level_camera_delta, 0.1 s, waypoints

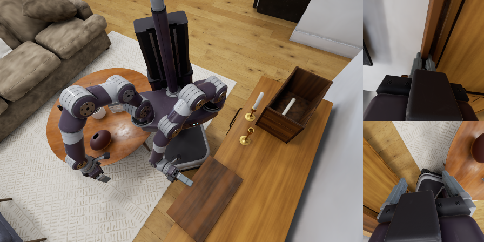R -488 895 203, -1 100 0, -65 -1 76, 94. L -39 945 147, 83 -1 -55, 1 100 0, 14. Camera 974, -8 88 47, 100 9 0

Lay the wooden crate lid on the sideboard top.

R500501500 L500500500499501499486
